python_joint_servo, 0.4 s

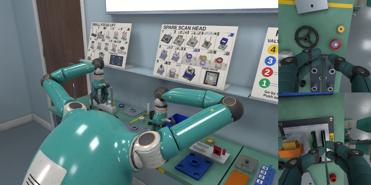R joints 143 71 -79 135 -60 86 97, 335 -115 90, -5 -1 -100, -100 6 5, 0, tips 0 -8 146, 12 8 147, -12 9 146. L joints 120 112 -56 123 -60 106 -136, 373 354 156, 0 -1 -100, -100 2 0, 14, tips 0 16 146, 12 -15 147, -12 -15 147. Torso joints 278. Base. Camera -410 -595 651, 73 59 -34, 63 -77 0
right.servo_j([2.491, 1.237, -1.386, 2.355, -1.055, 1.494, 1.699])
right.gripper.move(0.000)
right.move_thumb(0.000, -0.008, 0.146)
right.move_index(0.012, 0.008, 0.147)
right.move_middle(-0.012, 0.009, 0.146)
left.servo_j([2.100, 1.961, -0.981, 2.143, -1.048, 1.843, -2.366])
left.gripper.move(0.014)
left.move_thumb(0.000, 0.016, 0.146)
left.move_index(0.012, -0.015, 0.147)
left.move_middle(-0.012, -0.015, 0.147)
torso.move(0.278)
base.move(0.000, 0.000, 0.000)

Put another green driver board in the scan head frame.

right.gripper.move(0.006)
right.move_thumb(0.000, -0.011, 0.146)
right.move_index(0.012, 0.011, 0.147)
right.move_middle(-0.012, 0.012, 0.146)
left.gripper.move(0.013)
left.move_middle(-0.012, -0.014, 0.147)
